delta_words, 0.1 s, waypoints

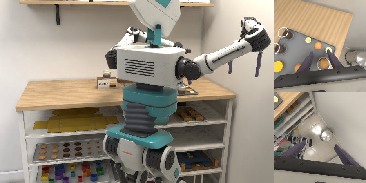R 570 326 1556, 0 100 0, 84 0 -55, 128. L 337 481 1980, 30 91 27, 68 0 -74, 61. Base. Camera 560, 0 27 96, 100 -1 0

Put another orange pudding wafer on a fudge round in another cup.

R right 0 L right 15 down 6 away 17 tipaway 1 cw 12 tipright 3 open 1 B500500500
